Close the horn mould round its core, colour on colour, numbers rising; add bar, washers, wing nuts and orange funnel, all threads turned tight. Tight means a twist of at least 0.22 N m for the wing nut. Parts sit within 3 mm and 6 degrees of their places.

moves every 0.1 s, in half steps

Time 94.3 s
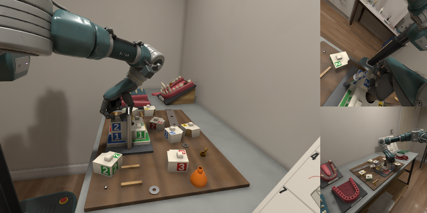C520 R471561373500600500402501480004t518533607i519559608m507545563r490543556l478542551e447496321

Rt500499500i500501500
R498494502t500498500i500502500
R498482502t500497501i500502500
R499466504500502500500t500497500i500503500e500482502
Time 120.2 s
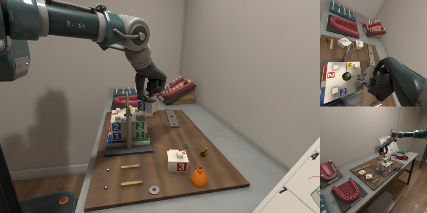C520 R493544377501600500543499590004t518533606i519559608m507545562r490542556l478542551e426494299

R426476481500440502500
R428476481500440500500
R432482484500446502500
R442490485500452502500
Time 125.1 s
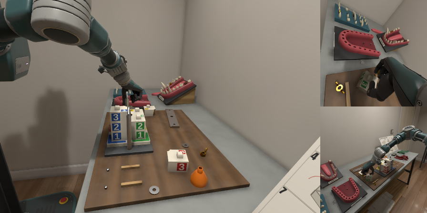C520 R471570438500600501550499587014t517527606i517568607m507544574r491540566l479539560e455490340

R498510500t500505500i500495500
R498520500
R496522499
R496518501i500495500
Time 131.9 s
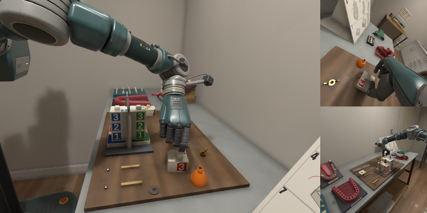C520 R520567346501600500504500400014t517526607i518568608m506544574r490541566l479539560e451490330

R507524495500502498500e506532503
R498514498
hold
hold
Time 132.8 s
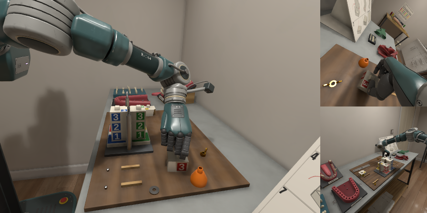C520 R521573345501600501503501400009t517530607i518564609m506544574r490541566l478539560e452495331

R498516502i500494500
R496510501i501494500
Rt500502499i500496499
R498500502500498500500t500500499
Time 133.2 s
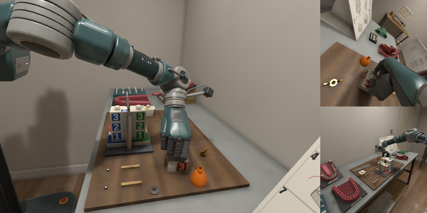C520 R521575345501600501503501400005t517531607i518559609m506544574r490541566l478539560e452496331

Rt501503498i501495497m500500498r500500498l501501498
Rt501506497i501493496m500500497r500500497
R496498501m500500497l501500497
Rm500500497r500500497l500500497
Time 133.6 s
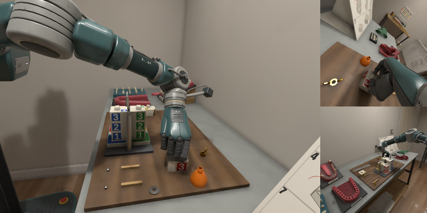C520 R521575346501600501504501400004t518532606i518559608m506544571r490541564l479540558e452496331

Rm500500497r500500497
R498496500i502492495m500500497l500500498
R498480502m500500497r499500497l501501498
R498458502
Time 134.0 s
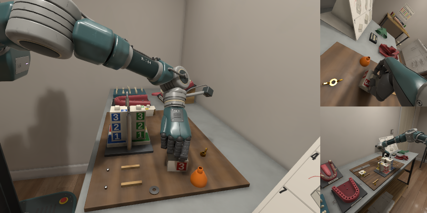C520 R521574346501600501504501400004t518533606i519559608m506544567r490540560l479540555e452496331

R498426502m500500497r500501497l500501498
R496398501e493458493
R496382501m501500497r500501498l500500498e489452492
R493380503500496500500e489454492
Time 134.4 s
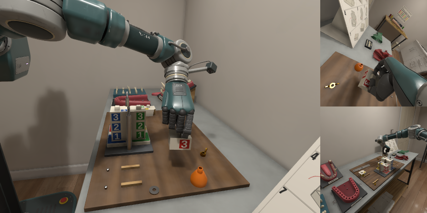C520 R521554346501600501504501400004t518533606i519559608m506544564r490541557l479541552e450487328

R489388508500484500500e482456485
R481398515500472500500m500501499r500501499l500501499e475460476
R470426522498454500500e469474463
R463456529498438500500e463488450
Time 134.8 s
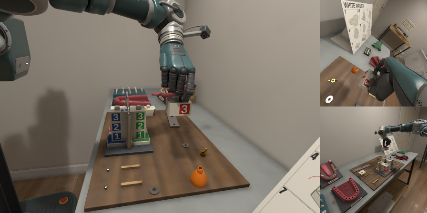C520 R517533349501600501526500403004t518533606i519559608m507545562r490542556l478541551e444479322

R458484534500430502500e460502445
R458498536500428502500e460512445
R458504536500428500500e459520447
R458502534500428500500e457524447
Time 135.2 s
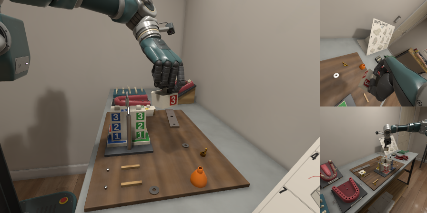C520 R508532356501600500572500430004t518533606i519559608m507545562r490542556l478541551e435480310

R456504534500428500500e457526451
R458504536502430500500
R458504536502430500500
R458502534500428500500
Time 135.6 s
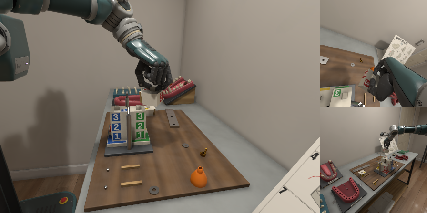C520 R500533363501600501597499477004t518533606i519559608m507545562r490542556l478541551e427486301

R456504534500428500500
R458504534500428500500
R458504534500428500500
R458504534500428500500
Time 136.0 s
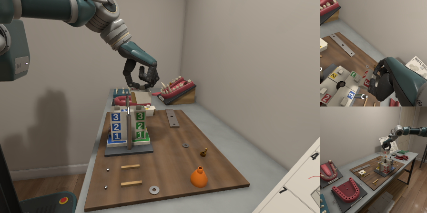C520 R491534370501600500595499531004t518533606i519559608m507545562r490542556l478541551e420492295

R458504534500428502500
R458504536500428502500
R458504536502426500500e496498499
R458504534502426500500
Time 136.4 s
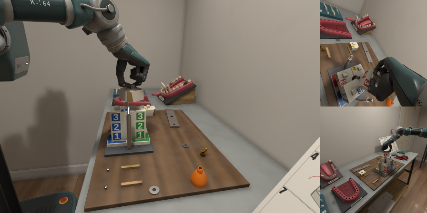C520 R482535378501600500565499576004t518533606i519559608m507545562r490542556l478541551e418494294

R458502534500428500500
R458506534500428500500
R458504534500430500500
R461504532500432500500
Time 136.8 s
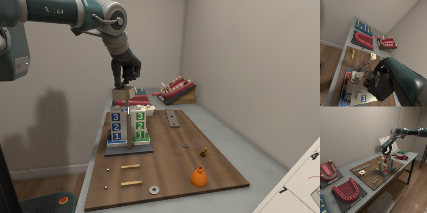C520 R474536385501600501517499598004t518533606i519559608m507545562r490542556l478541551e422492297

R466506527500442500500
R472510522500454500500e523484520
R482526513500470500500e518494515
R491542507498484500500e511504508
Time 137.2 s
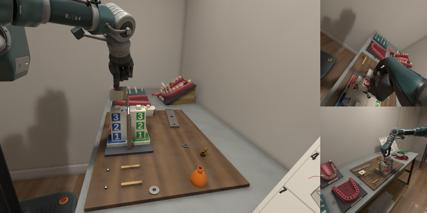C520 R468540390501600501482499598004t518533606i519559608m507545562r490542556l478541551e428489301

R493544503
R496532501
R496516501
hold
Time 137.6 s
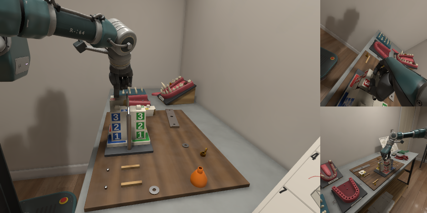C520 R468547390501600500480500598004t518533606i519559608m507545562r490542556l478541551e429491302

R498498502
hold
hold
R502508498500498500500
R505520497500496500500
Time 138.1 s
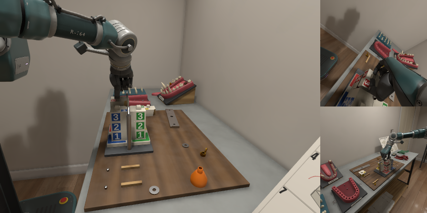C520 R469549390501600500479500598004t518533606i519559608m507545562r490542556l478541551e429491302

R504524499500496500500
R502520500
hold
R496502501
